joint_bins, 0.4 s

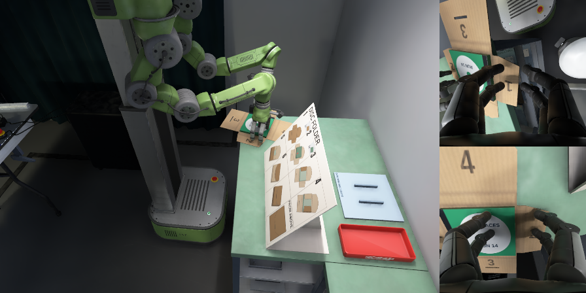R joints -22 -35 77 61 136 127 -96, 403 -61 845, 1 3 -100, -28 -96 -3, 72, tips 18 -44 147, 18 44 147, -18 44 147, -18 -43 146. L joints 10 -18 45 79 139 158 4, 399 147 837, -14 -45 -88, 26 85 -47, 29, tips 18 23 146, 18 -22 147, -18 -22 147, -18 22 147. Torso joints 717. Base. Camera 370 -1000 1677, -11 70 -70, 99 12 -4

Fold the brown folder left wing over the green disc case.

128 128 129 128 128 129 127 145 128 128 128 128 128 128 128 128 128 128 127 128 134 136 117 116 152 127 127 59 128 128 128 128 128 128 128 128 128 128 128 128 127 128 128 128
